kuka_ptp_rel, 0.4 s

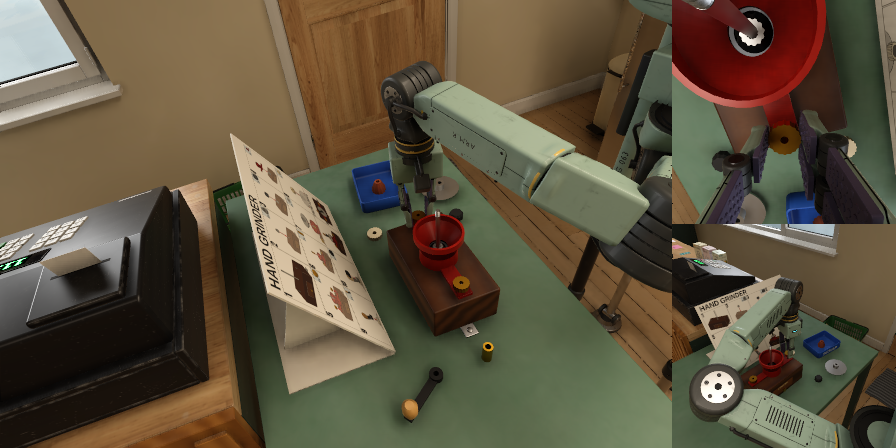R joints -31 114 73 109 62 96 -147, 593 -214 119, 0 0 -100, 89 -46 0, 25. Torso joints 556. Base. Camera 915 273 672, -23 -69 -69, -87 46 -17

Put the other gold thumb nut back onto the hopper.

PTP_REL {A1 -0.06, A2 -0.47, A3 0.83, A4 0.78, A5 0.68, A6 -0.84, A7 -0.23}
GRIP(0.0)
